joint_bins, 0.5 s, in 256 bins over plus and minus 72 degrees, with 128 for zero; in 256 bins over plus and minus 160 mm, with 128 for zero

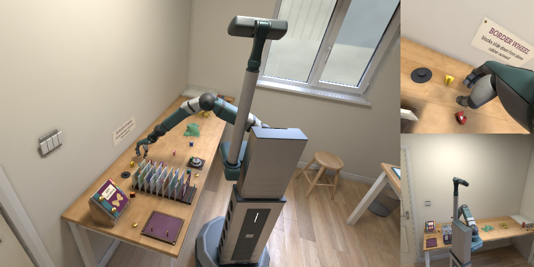R joints -73 61 77 6 23, 233 680 77, -22 10 -97, 57 82 -4, 33, tips 15 23 124, 21 71 125, 4 71 125. Torso joints 701. Base. Camera -870 455 967, 84 -11 -53, -7 -99 9

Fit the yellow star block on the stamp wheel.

125 137 112 134 134 88 128 128 128 128 128 128 128 128 128 128 128 128 128
